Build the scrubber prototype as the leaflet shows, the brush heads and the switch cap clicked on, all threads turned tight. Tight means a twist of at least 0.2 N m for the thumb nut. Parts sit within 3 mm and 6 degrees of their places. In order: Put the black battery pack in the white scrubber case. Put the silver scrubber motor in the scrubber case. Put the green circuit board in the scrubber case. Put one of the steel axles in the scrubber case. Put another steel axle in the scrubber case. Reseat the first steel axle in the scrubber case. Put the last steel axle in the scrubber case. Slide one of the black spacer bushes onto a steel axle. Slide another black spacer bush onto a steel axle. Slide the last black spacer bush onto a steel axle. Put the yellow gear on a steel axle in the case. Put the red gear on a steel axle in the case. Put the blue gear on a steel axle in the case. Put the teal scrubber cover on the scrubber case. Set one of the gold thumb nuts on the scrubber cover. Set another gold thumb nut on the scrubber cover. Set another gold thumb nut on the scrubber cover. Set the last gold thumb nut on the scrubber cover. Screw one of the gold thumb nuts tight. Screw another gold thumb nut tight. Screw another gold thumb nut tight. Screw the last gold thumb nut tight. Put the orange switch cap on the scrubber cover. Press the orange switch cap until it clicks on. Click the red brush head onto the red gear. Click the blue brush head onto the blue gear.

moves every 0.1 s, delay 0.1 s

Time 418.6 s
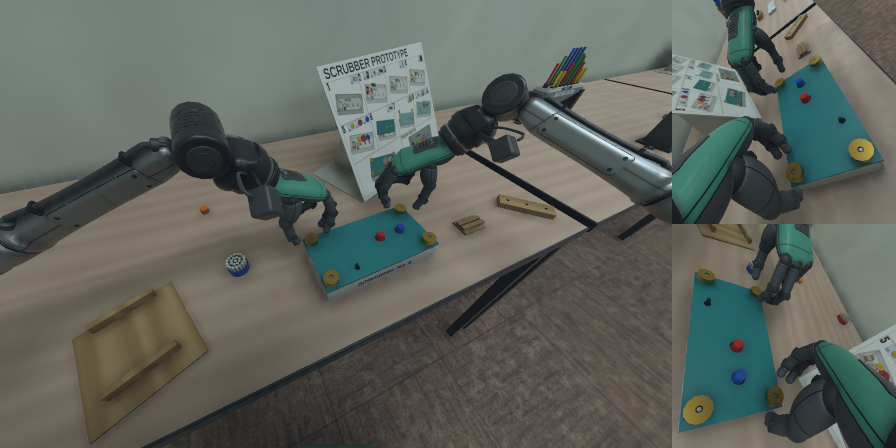C546 R535573338499600500402499520045t515517625i524576625m506576625r490541566l478539560e605543268 L490573317500600500421500439043t515482624i524424625m506423625r490460566l478461559e398549267 E500526

hold
R500502500t500504500i500497500m500497500 L500502499t500497500i500503500m500503500
R500504500t500506500i500496500m500495500 L500504499t500496500i500504500m500504500
R500505500i500496500m500495500 L500506500t500496500i500504500m500504500
R500504500t500505500i500496500m500495500 L500505500t500496500i500504500m500504500
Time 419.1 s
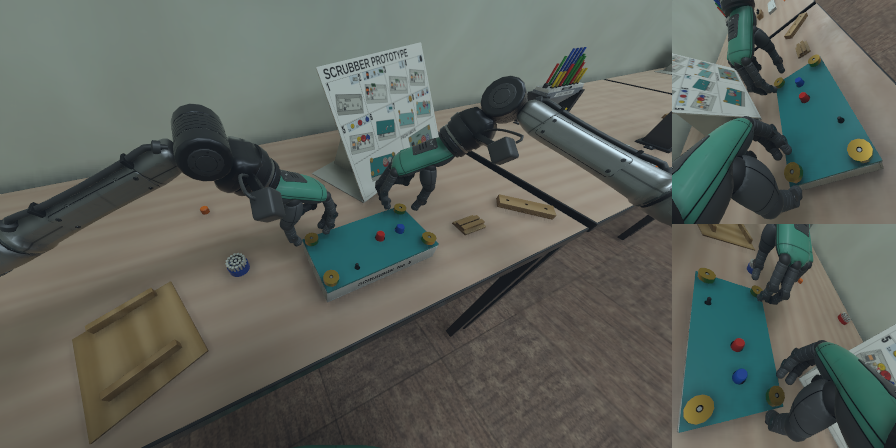C546 R535574338499600499402499520039t515520625i524574625m506574625r490541566l478539560e605543268 L490573317500600500421500439039t515480624i524427625m506426625r490460566l478461559e398550267 E500526

R500503500t500505500i500496500m500495500 L500504500i500504500m500504500
R500502499i500496500m500495500 Lt500497500i500504500m500504500
Rt500505500i500496500m500495500 Lt500497500i500504500m500504500
Rt500505500i500496500m500495500 Lt500497500i500504500m500504500
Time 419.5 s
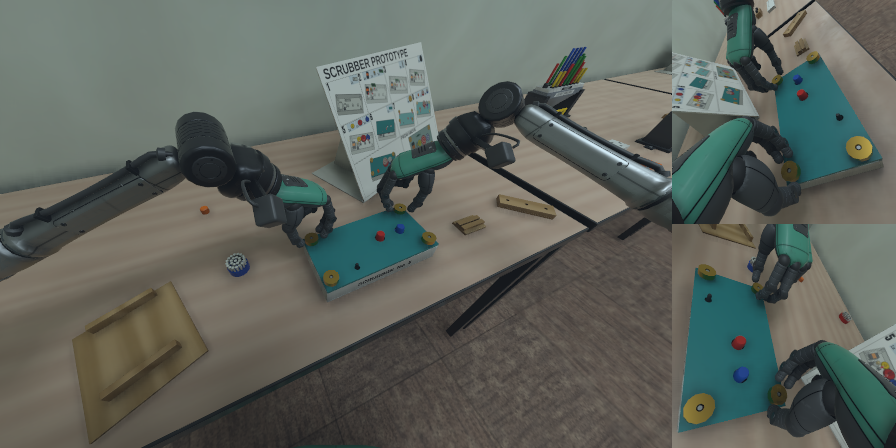C546 R535575338499600500402499520027t515526625i524569625m506567625r490541566l478539560e605544268 L490575317500600500421500439030t515476624i524432625m506431625r490460566l478461559e398550267 E500526

Rt500505500i500496500m500495500 Lt500497500i500504500m500504500
Rt500500499i500496500m500495500 Lt500497500i500504500m500504500
Rt500499499i500496500m500500499 Lt500497500i500504500m500504500
R500501500500502499500i500496500m500501499 L500500499500502500500t500501500i500504500m500504500
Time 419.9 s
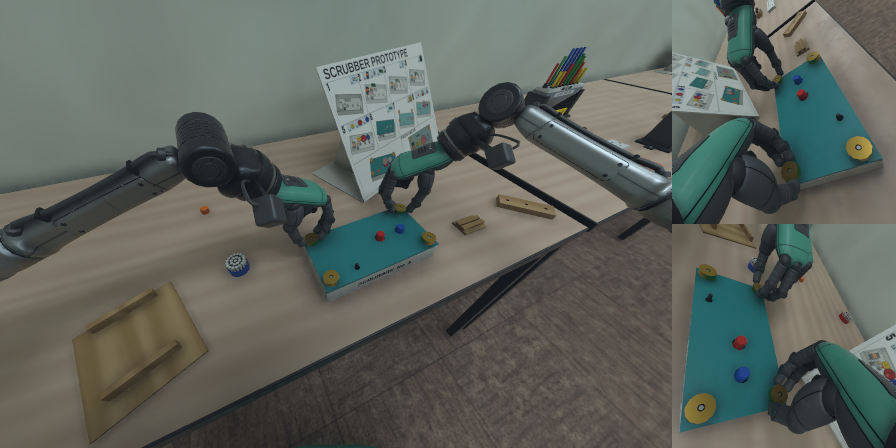C546 R535575338499600500402499520021t515528625i524564625m506563626r490541566l478539560e605544268 L490575317500600500421500439022t515473624i524437625m506436625r490460566l478461559e398550267 E500526

R500502500500509499500t500509498i500498499m500495498 L500502499500509500500i500499500m500504500
R501504500500517500500t501519495i499494498m500490497r500500497l501500498e511497490 L500504500500517500500t500492498i499503499m500502499r500500499
R501504499500525500500 L500504500500525500500t501481495i498509497m500507497r500500497l501500498
R500504500500525500500t503520494i498493498m499490496r500500497l501500497 L500503500500526500500t502472490i498514495m499511494
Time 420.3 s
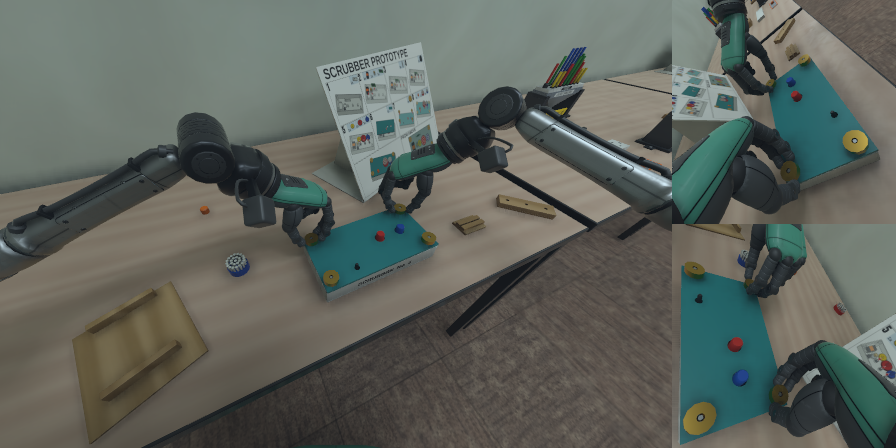C546 R535576338500600500405500532019t514529624i524562625m506562625r490541565l479539559e607543266 L490576317500600500414500449020t515473624i524437625m506439625r490460566l478461559e398551267 E500526

R500504500500516500500t504522493i498492497m499487495r500500497 L500503500500516500500i498515495m499511495r500500497l501499497
Rt507525491i498492497m499486494l500500498 Lm500511495r500500497
R501503501t508528490i499491497m499484493r500500497l500500498 Lt502475491r500500497l501500498
Rl500500498 L500502500499500500500r500500497l500500498
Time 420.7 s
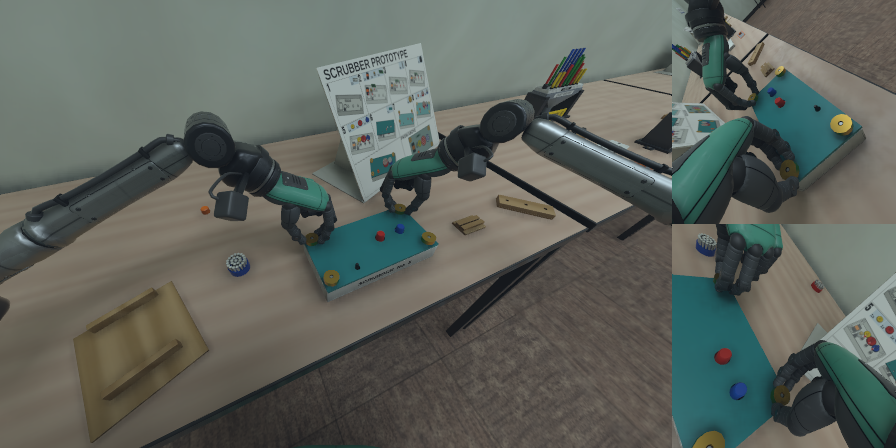C546 R535576338499600500415499553017t512530624i523560624m507563625r490541561l479539556e610542264 L490576318500600501404500472016t516470623i524437625m505440624r490460562l479460556e400552268 E500526

Rr500501497l500501498
Ri498492497l500501498 L500502499r500499497l500500498
R501503501500504500500 L500502499500503500500
R501503501500513499500t508528489r499501498l500501498 L500502499500513500500l500499498e503498503
